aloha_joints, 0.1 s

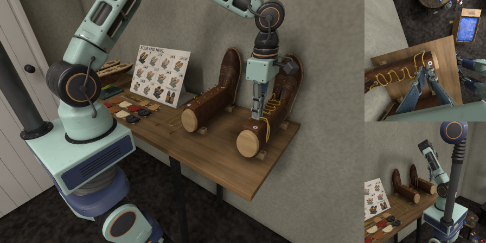R joints 4 44 -56 96 40 62 19, 420 -343 183, 1 0 -100, -100 0 -1, 6. Torso joints 438. Base. Camera -147 -558 534, 60 59 -54, 66 -75 -8
[0.062, 0.760, -0.970, 1.667, 0.706, 1.089, 0.326, 0.04, 0.438, 0.000, 0.000, 0.000]

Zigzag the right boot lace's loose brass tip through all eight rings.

[0.052, 0.754, -0.969, 1.680, 0.704, 1.086, 0.327, 0.00, 0.438, 0.000, 0.000, 0.000]
